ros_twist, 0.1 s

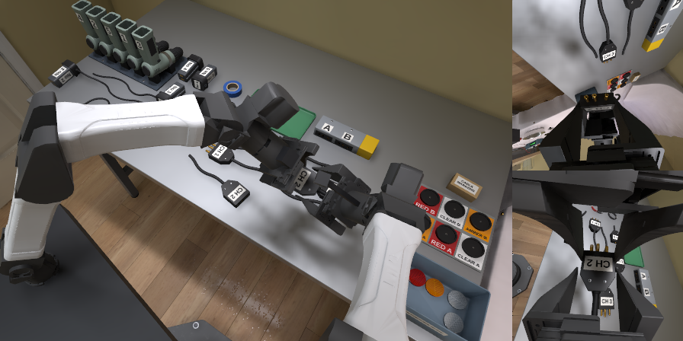R 561 -13 953, 11 77 -63, 93 14 33, 67. L 554 21 957, 35 -61 -71, 93 14 34, 54. Camera 248 -155 1536, 38 36 -85, 68 -73 -1

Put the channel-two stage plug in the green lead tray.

right_twist: {linear: {x: 0.000, y: 0.000, z: 0.000}, angular: {x: 0.00, y: 0.00, z: 0.00}}
right_gripper: {position: 0.075}
left_twist: {linear: {x: 0.000, y: 0.000, z: 0.000}, angular: {x: 0.00, y: 0.00, z: 0.00}}
left_gripper: {position: 0.044}
